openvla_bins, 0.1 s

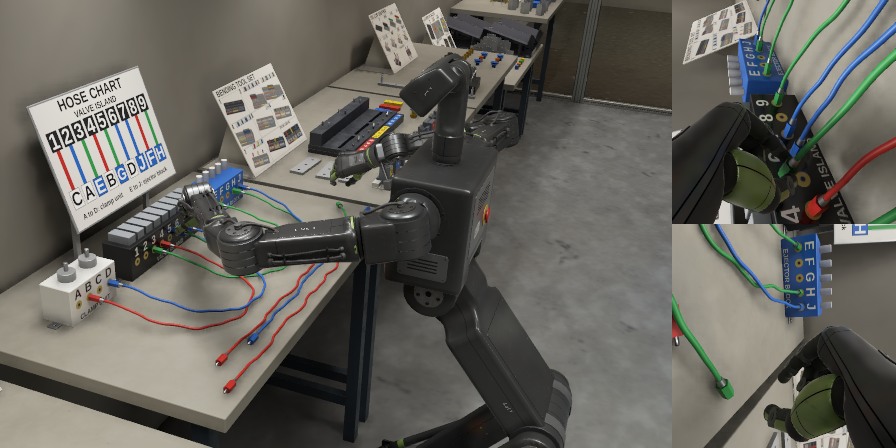R 16 -120 2288, -23 40 89, -97 -3 -24, 14, tips 15 26 125, 15 67 125, 6 44 74, -10 41 66, -21 39 59. L -388 14 1979, -63 55 55, -36 42 -83, 2, tips 12 -36 123, 16 -60 125, 7 -45 63, -10 -43 56, -22 -42 51. Base. Camera 1804, 5 -90 -43

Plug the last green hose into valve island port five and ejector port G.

127 137 133 121 128 126 34 128 128 128 128 128 128 128 128 128 128 128 128 128 128 128 128 128 128 128 128 128 0 128 128 128 128 128 128 128 128 128 128 128 128 128 128 128 128 128 128
